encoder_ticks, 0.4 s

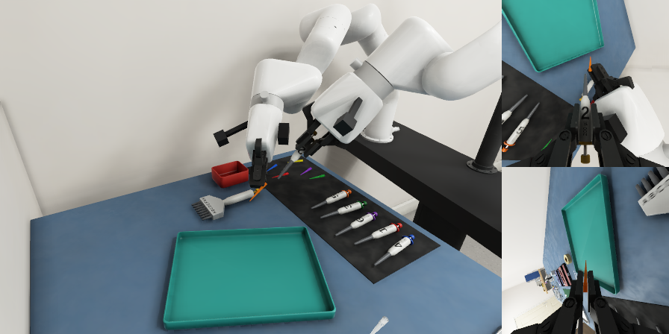R joints 11 50 26 75 36 19 22, 744 80 123, 38 69 -61, -34 -51 -79, 6. L joints -2 10 24 120 -17 12 92, 642 98 188, 60 -22 -77, 63 -47 62, 15. Camera 970 611 464, -32 -81 -49, -93 36 1
2168,2611,2348,2902,2463,2267,2300,6,2023,2159,2315,3413,1849,2183,3099,15

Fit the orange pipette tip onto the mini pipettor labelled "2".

2151,2607,2386,2923,2506,2252,2306,0,2023,2159,2316,3412,1849,2183,3099,0
